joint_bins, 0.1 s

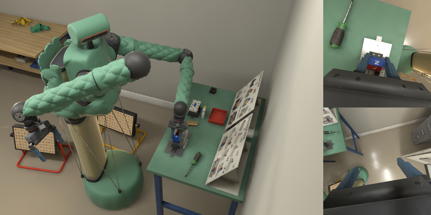R joints 131 16 60 138 -112 -92 31, 104 -661 520, 41 -14 -90, -22 -97 6, 110. L joints 71 23 -93 112 -106 67 -12, 585 -155 96, -7 -34 -94, -98 20 0, 43. Torso joints 797. Base. Camera 748 -1362 1534, -15 71 -69, 98 18 -3

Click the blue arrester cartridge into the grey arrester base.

128 128 128 128 128 128 128 255 128 129 128 128 128 128 127 76 128 128 128 128
